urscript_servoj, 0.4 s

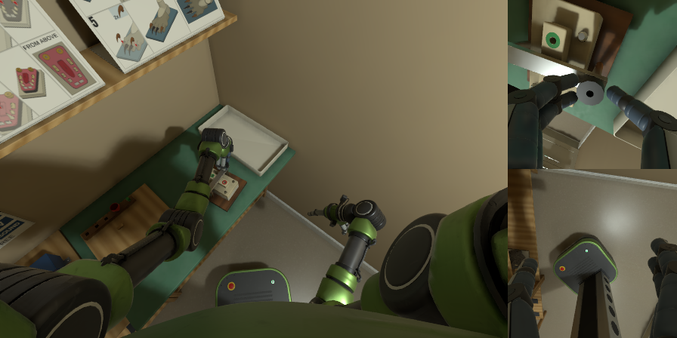R joints 40 -20 112 40 -93 83, 326 -332 107, 6 -4 -100, -54 -84 0, 126, tips 0 -75 146, 12 74 147, -12 74 147. L joints -14 24 67 6 -60 169, 630 78 132, -14 6 -99, 91 -40 -15, 32, tips 0 25 145, 12 -24 146, -12 -24 146. Torso joints 821. Base. Camera 100 -7 970, 50 -5 -86, -9 -100 0
servoj([0.6977, -0.3454, 1.9484, 0.7005, -1.6256, 1.4473]) # right
rq_move(0) # right
set_thumb([0.000, -0.075, 0.146]) # right
set_index([0.012, 0.074, 0.147]) # right
set_middle([-0.012, 0.074, 0.147]) # right
servoj([-0.2429, 0.4219, 1.1654, 0.1026, -1.0507, 2.9468]) # left
rq_move(190) # left
set_thumb([0.000, 0.025, 0.145]) # left
set_index([0.012, -0.024, 0.146]) # left
set_middle([-0.012, -0.024, 0.146]) # left
set_torso([0.821])
set_base([0.000, 0.000, 0.0000])

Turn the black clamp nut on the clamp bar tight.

servoj([-0.2397, 0.4232, 1.1610, 0.1635, -1.0629, 2.8229]) # left
rq_move(207) # left
set_thumb([0.000, 0.021, 0.145]) # left
set_index([0.012, -0.020, 0.146]) # left
set_middle([-0.012, -0.019, 0.146]) # left
set_base([0.000, 0.000, -0.0002])
